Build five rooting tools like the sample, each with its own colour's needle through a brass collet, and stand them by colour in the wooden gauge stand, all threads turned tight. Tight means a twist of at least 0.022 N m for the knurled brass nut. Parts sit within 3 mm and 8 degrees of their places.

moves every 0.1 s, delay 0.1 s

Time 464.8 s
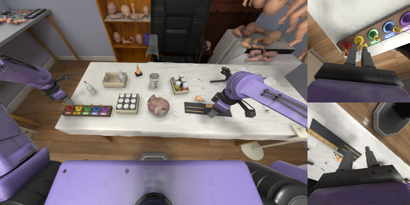C559 R577622307501600500429501429040e635571246 L373639335501600500579500438020e409527284 E500558

L501499500500481500500
L500500500500460500500
L499501501500445500500
L500500500499442500500
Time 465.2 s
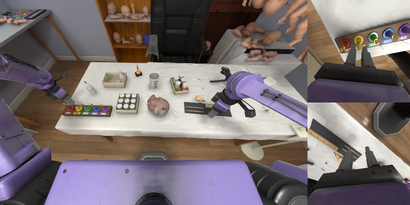C559 R577622307501600500429501429040e635571246 L372638335501600500596500473020e413527287 E500558

L501499500500458500500
L501499500500478500500
L500500500
hold
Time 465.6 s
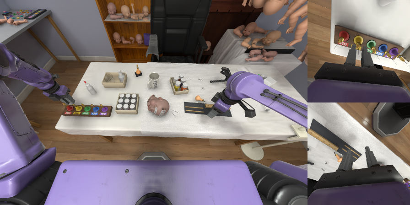C559 R577622307501600500429501429040e635571247 L372638335501600500600499510020e417528290 E500558

hold
hold
L500505499500486500500
L499510499500474500500
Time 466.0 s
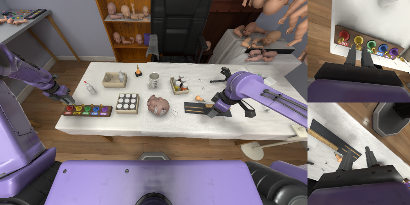C559 R577622307501600500429501429040e635571247 L372639335501600500599499514020e417529290 E500558

L499514499499476500500e509511513
L500514500e507511512
L500512500500497501500
L500508500
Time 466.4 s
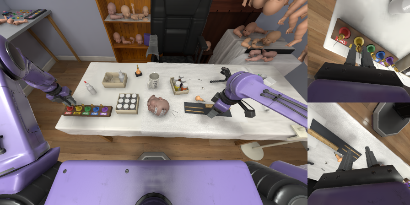C559 R577622307501600500429500429040e635571246 L372644335500600500594500534020e419533294 E500558

L500504500
L500502500500504500480
L500502500500523500500
L500502500500546500500
